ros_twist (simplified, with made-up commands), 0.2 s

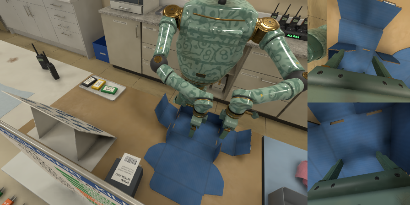R 476 22 15, 0 -1 -100, -99 12 0, 99. L 491 157 84, -2 0 -100, 99 -12 -2, 84. Base. Camera 1026 -59 717, -67 -18 -72, -30 95 4

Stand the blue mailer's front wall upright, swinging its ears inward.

right_twist: {linear: {x: 0.000, y: 0.000, z: 0.000}, angular: {x: 0.00, y: 0.00, z: 0.00}}
right_gripper: {position: 0.100}
left_twist: {linear: {x: 0.000, y: 0.000, z: 0.000}, angular: {x: 0.00, y: 0.00, z: 0.00}}
left_gripper: {position: 0.084}
cmd_vel: {linear: {x: 0.000, y: 0.000}, angular: {z: 0.00}}
